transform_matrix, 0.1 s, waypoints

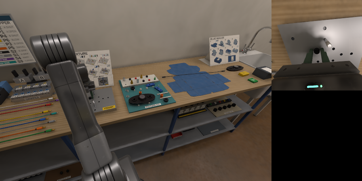R 626 -21 42, 0 0 -100, -17 -99 0, 26. Camera -91 -38 627, 69 -35 -63, -45 -89 0
matrix: 0.985 -0.172 0.000 0.626 -0.172 -0.985 0.001 -0.021 -0.001 -0.001 -1.000 0.042; gripper: 0.026

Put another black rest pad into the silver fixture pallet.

matrix: 0.985 -0.172 -0.003 0.626 -0.172 -0.985 -0.001 -0.022 -0.003 0.002 -1.000 0.073
